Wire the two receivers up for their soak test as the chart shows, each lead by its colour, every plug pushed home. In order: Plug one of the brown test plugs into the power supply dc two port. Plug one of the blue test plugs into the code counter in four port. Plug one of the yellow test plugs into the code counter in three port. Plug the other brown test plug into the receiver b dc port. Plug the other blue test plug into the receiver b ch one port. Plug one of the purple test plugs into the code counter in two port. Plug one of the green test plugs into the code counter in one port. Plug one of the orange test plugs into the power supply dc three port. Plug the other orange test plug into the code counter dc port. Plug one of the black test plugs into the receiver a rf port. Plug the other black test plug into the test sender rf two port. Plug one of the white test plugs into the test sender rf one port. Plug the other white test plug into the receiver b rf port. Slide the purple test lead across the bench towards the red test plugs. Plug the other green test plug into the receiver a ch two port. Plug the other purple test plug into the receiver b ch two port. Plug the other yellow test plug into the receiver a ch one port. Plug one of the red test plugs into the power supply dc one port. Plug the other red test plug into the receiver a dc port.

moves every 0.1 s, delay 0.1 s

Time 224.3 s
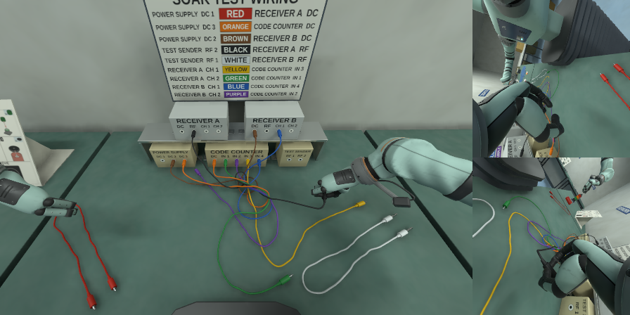C547 R557610317499598518400499499001t518529591i515547592m506538553e625561256 L409587295511594532406500534008t515475590i514445592m505464562e368517226 E500539

hold
hold
hold
hold
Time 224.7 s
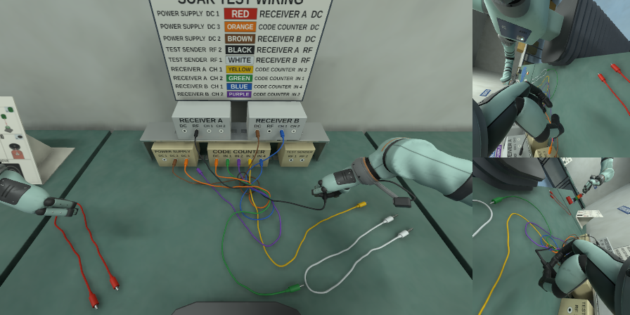C547 R559610317500598518400501500001t517528591i515547592m506538553e629561256 L411588295512594532406501534008t515475590i514445592m505464562e372517227 E500539

hold
hold
hold
hold
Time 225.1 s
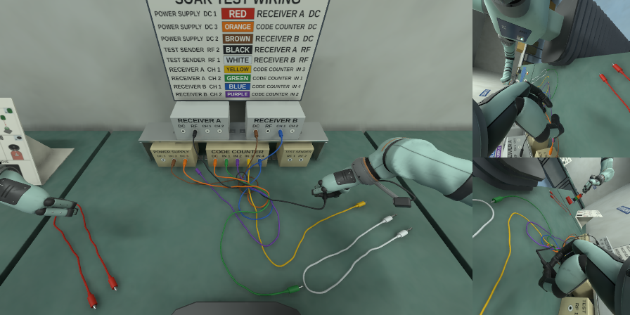C547 R558610317500598518400500500002t517528591i515547592m506538553e628561256 L410588295512594532406500534008t515475590i514445592m505464562e371517226 E500539

R500500501
R501506511
R502512523
R502517533
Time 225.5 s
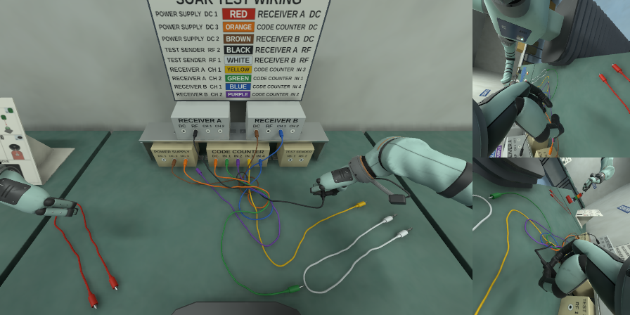C547 R558611319500598518400500500002t517528591i515547592m506538553e627562258 L410588295512594532406500534008t515475590i514445592m505464562e371517227 E500539

R501520539t499519489i505480483
R501522539
R501523536
R500520530
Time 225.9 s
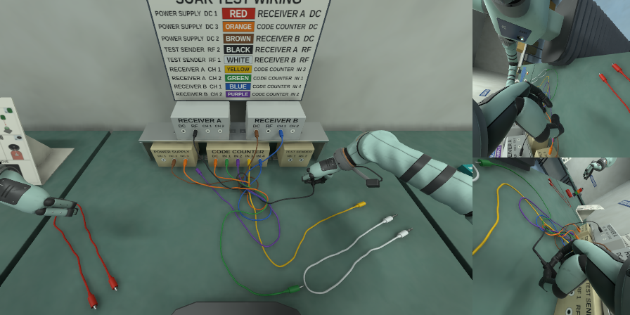C547 R559622337500599517400500499002t516528591i515547592m506538553e619572268 L410588295512594532406500534008t515475590i514445592m505464562e371517226 E500539

R500516523
R500509518
R500504513
R500501507
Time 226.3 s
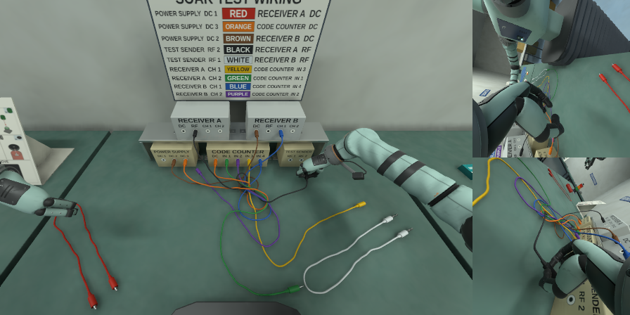C547 R559629348500599517400500499002t516528591i515547592m506538553e611578276 L410588295512594532406500534008t515475590i514445592m505464562e371517226 E500539

R501500502
hold
hold
hold
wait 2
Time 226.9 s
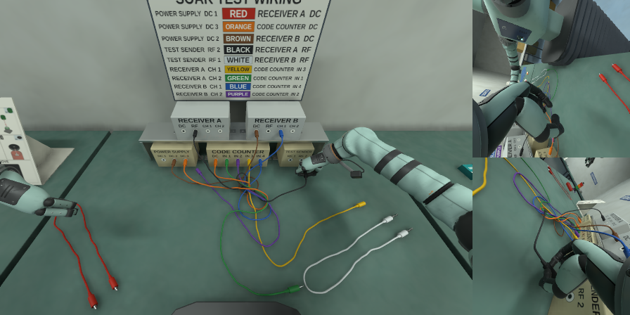C547 R559629349500598518400500499002t516528591i515547592m506538553e610578277 L410588295512594532406500534008t515475590i514445592m505464562e371517226 E500539

R501498502498499500500
R501497505495498500500
R501497506494497500500
R501498506495497500500
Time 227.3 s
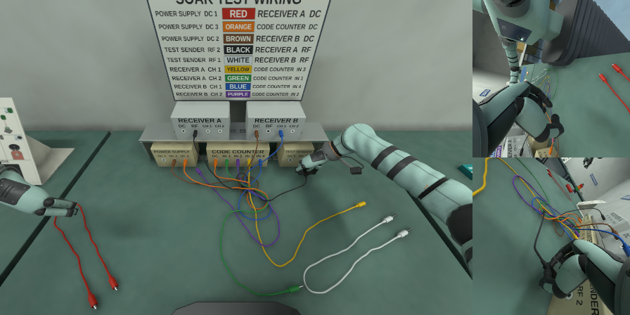C547 R559629351500599513400500497002t516528591i515547592m506538553e607578280 L410588295512594532406500534008t515475590i514445592m505464562e371517226 E500539

R501498506496498500500
R500498506
R501498505
R501498504
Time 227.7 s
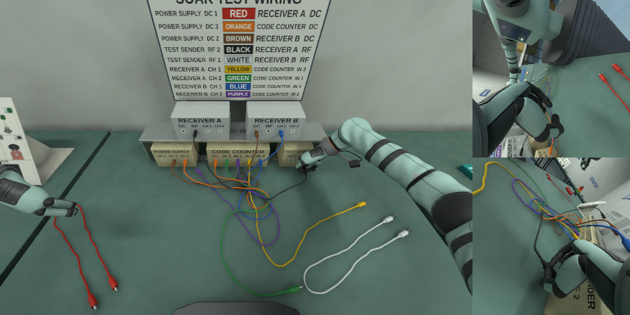C547 R560629353499600508400500495002t516528591i515547592m506538553e603577284 L410588295512594532406500534008t515475590i514445592m505464562e371517226 E500539

R500498503
R500499503501501499500
R501499502502501499500
R501498501502501500500t499519490i505480482
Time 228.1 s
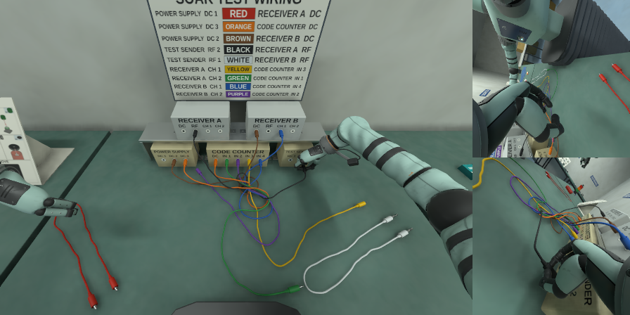C547 R559629355500600508400500495002t516528591i515547592m506538553e601577286 L410588295512594532406500534008t515475590i514445592m505464562e371517226 E500539

hold
hold
hold
hold
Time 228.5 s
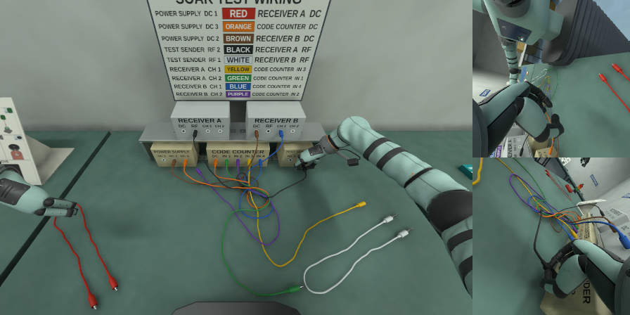C547 R560629356500600510400500496002t515528591i516547592m506538553e601577286 L410588295512594532406500534008t515475590i514445592m505464562e371517226 E500539

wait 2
R501498501
R501499504501500501500
R501499505502500501500
R501498504503500500500
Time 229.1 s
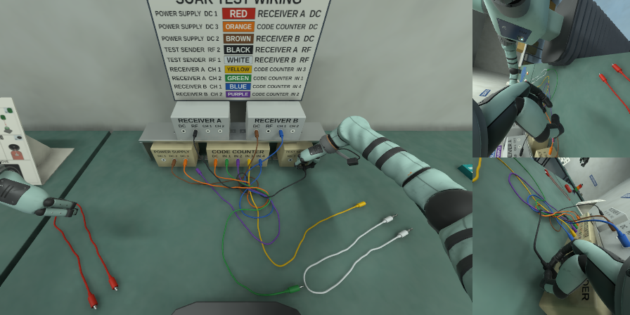C547 R560629357499599510400500496002t515528591i516547592m506538553e601577286 L410588295512594532406500534008t515475590i514445592m505464562e371517226 E500539

R501498505503500500500
R501498507502499500500
R500498507502498500500
R501498507503498500500
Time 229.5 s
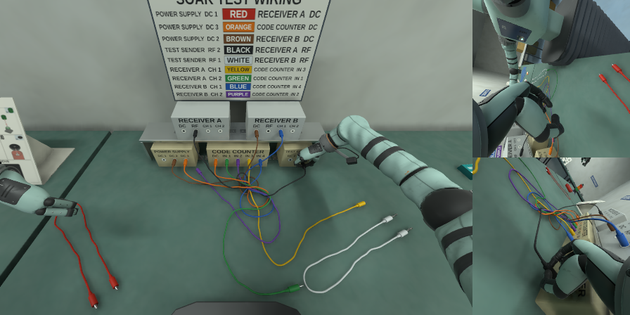C547 R560629359499599514400500495002t515528591i516547592m506538553e599577287 L410588296512594532406500534008t515475590i514445592m505464562e371517227 E500539

R501498507503497500500
R501499507503496500500
R502499509502495501500
R502499509501495501500
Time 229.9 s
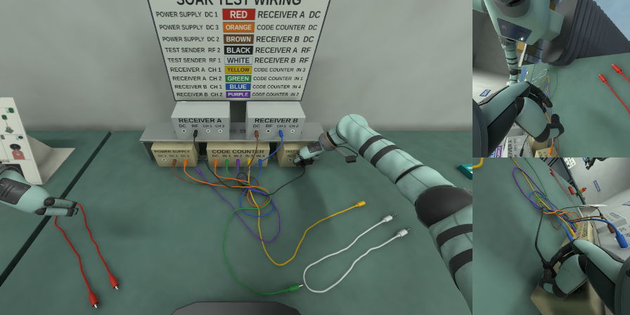C547 R560629362498598518401500490002t516528591i516547592m506538553e598577289 L410588296512594532406500534008t515475590i514445592m505464562e371518227 E500539

R501499508501497500500
R502498507
R502498506t500520487i504481486
hold
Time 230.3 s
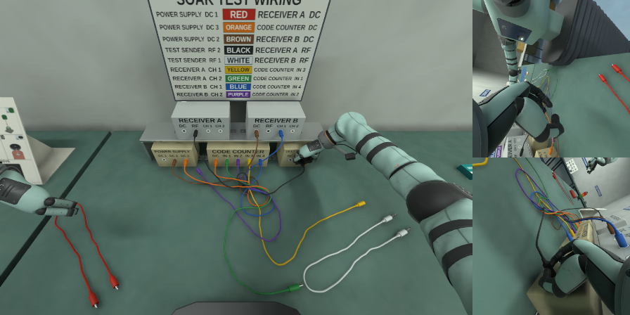C547 R560629364497598518401500486001t517529591i516547592m506538553e594577292 L410588296512594532406500534008t515475590i514445592m505464562e371518228 E500539

hold
R502499505500500500500
hold
R501498504500500500500
hold
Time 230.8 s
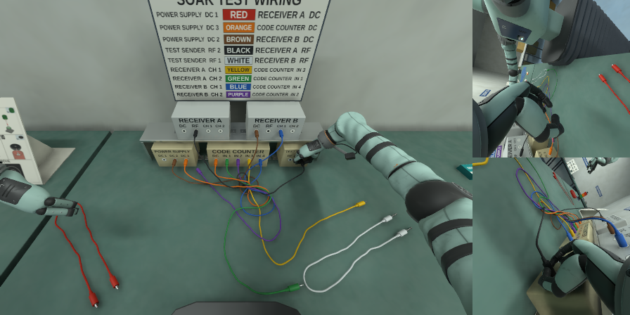C547 R560629364497598519401500485001t519529590i516548592m506538553e594577292 L410588296512594532406500534008t515475590i514445592m505464562e371518228 E500539

hold
R502499502t499515491i503484490
R502498499t500505497i501494497
R502494492t500499500i501500500
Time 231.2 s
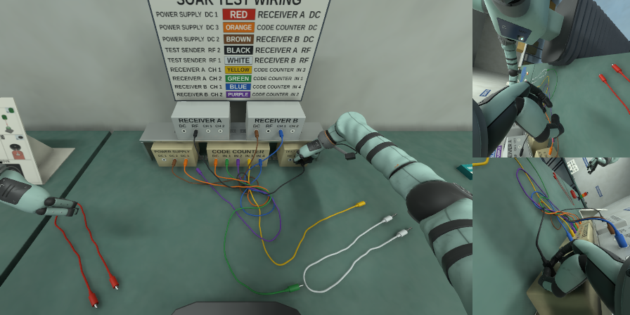C547 R560629364497598519401500485001t519530590i516548592m506538553e594577292 L410588296512594532406500534008t515475590i514445592m505464562e371518228 E500539

R502488483t500499500i500501500
R501473477t501498500i500501500
R501458477t500497500i499502500
R503454478t498496500i499506500m500499504e523477489
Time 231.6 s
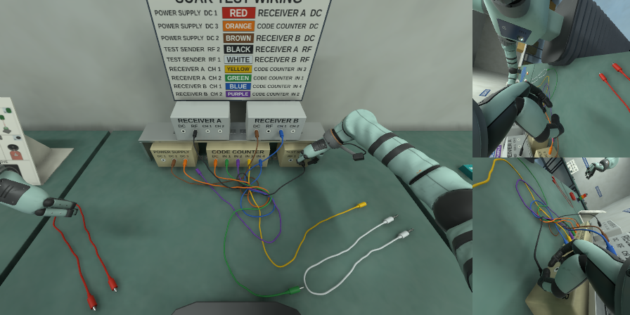C547 R560620356498598519401500486003t519528591i516549592m506538553e603575285 L410588295512594532406500534008t515475590i514445592m505464562e371517226 E500539

R506457480499502501500t497497500i499505499m500498506
R509468483500506501500t497499500m500499507
R513480483501511501500m500499506
R519490480501514501500
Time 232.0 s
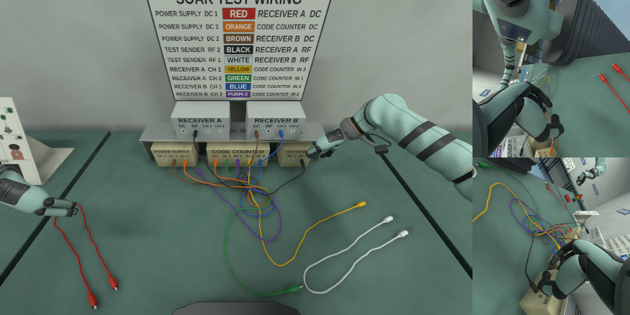C547 R563605348499598520400500493008t516525591i515554592m506537559e614566279 L410588295512594532406501534008t515475590i514445592m505464562e371517226 E500539

R524496478501516500500t499500500
R526501477502517500500m500500501
R526505478502517500500
R525507479501517500500
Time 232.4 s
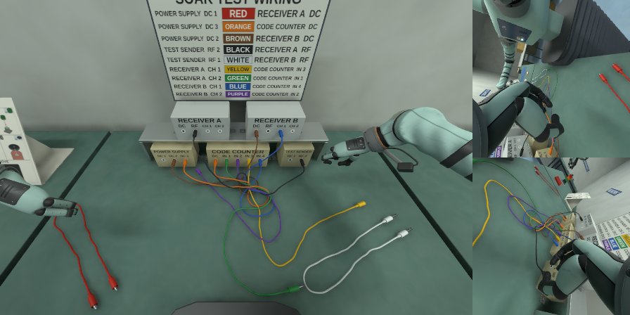C547 R572604340504597523401500515008t515525591i515554592m506536562e624561264 L410588295512594532406500534008t515475590i514445592m505464562e371517226 E500539

R525508480501517500500
R526508480502517500500
R527507480502517499500
R527507481502518499500
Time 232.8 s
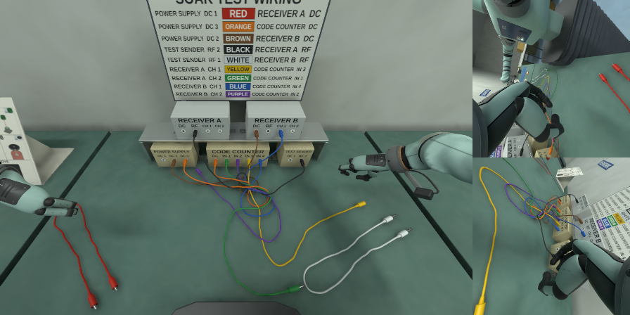C547 R584608332510597523409500541008t515525591i515554592m506536562e631554248 L410588295512594532406501534008t515475590i514445592m505464562e371517226 E500539

R527508481502518499500
R527508482501517498500
R528508483501517498500
R528507483501517498500
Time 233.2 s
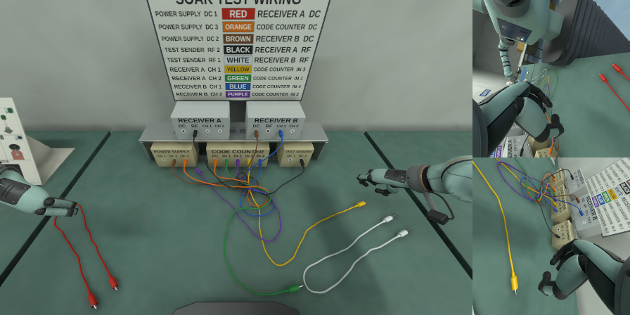C547 R598612323519596522426500567008t515525591i515554592m506536562e632540239 L410588295512594532406500534008t515475590i514445592m505464562e371517227 E500539

R528508483501517498500
R527509483502517498500
R526510484501517498500
R522511486501516498500
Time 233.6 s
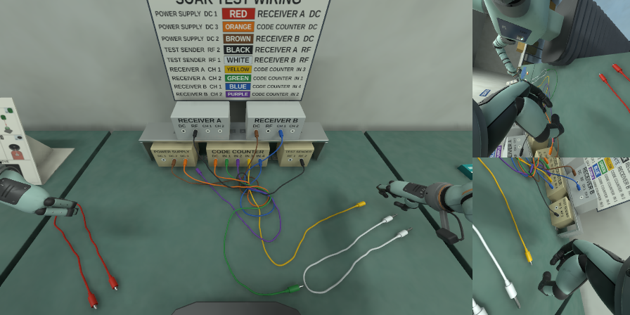C547 R611617316527595517446500584008t515525591i515554592m506536562e630529235 L410588296512594532406500534008t515475590i514445592m505464562e371517227 E500539

R517513489501513499500
R510515494501508499500
R505515497501505499500
R502510498
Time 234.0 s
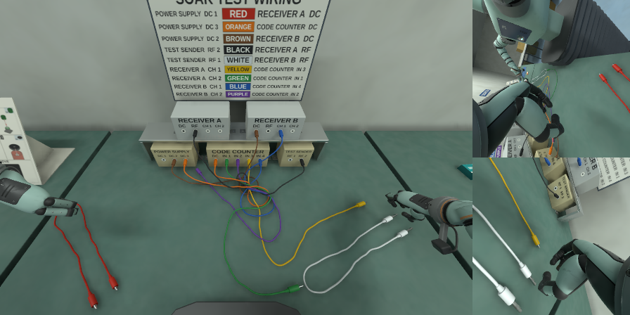C547 R617624312531594513460500592008t515525591i515554592m506536562e630530235 L410588296512594532406500534008t515475590i514445592m505464562e371517227 E500539

R500504498
R500500499
hold
hold
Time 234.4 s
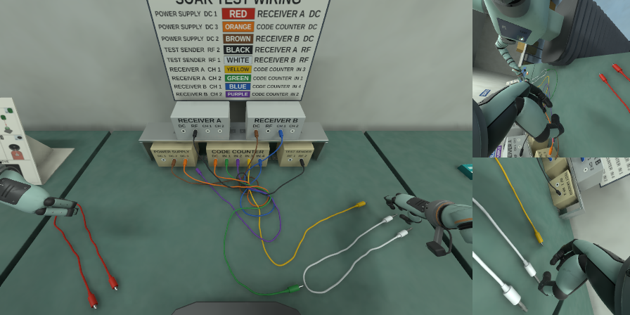C547 R618626312531594513461500592008t515525591i515554592m506536562e631533235 L410588296512594532406500534008t515475590i514445592m505464562e371517227 E500539

R498508498t500498500i500502500
R496518498500499500500
R497519499500499499500
R498517499
